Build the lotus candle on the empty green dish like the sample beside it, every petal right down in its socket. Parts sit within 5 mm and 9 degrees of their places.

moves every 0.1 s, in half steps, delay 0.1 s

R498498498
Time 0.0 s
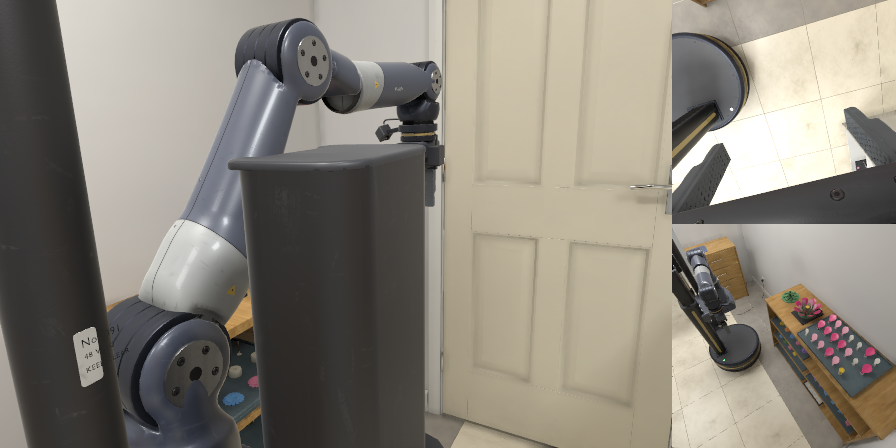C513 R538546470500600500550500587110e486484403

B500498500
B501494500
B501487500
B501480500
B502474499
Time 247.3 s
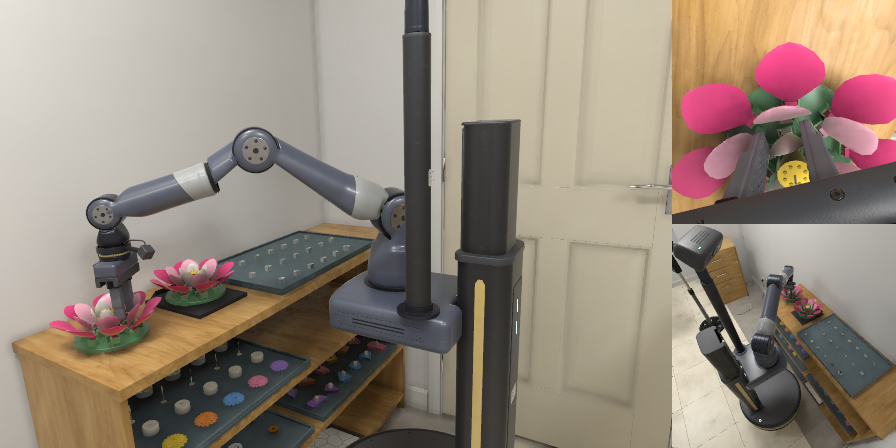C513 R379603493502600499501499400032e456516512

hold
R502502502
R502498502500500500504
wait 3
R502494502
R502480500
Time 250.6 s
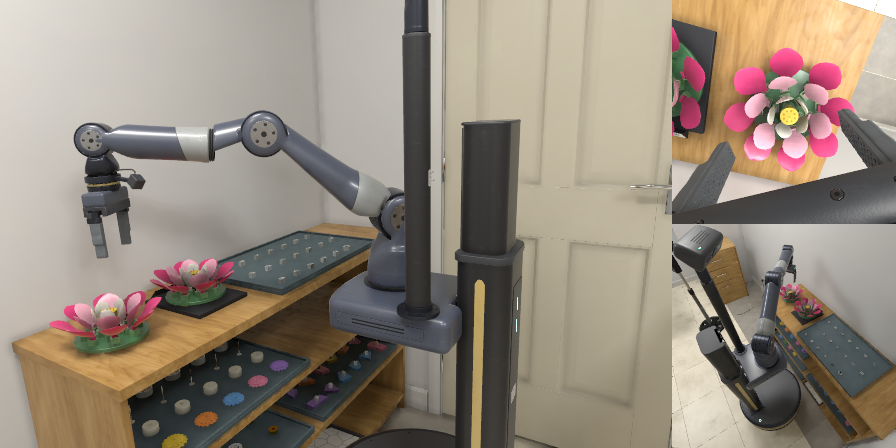C513 R379566493502600499501499400100e461508513

done
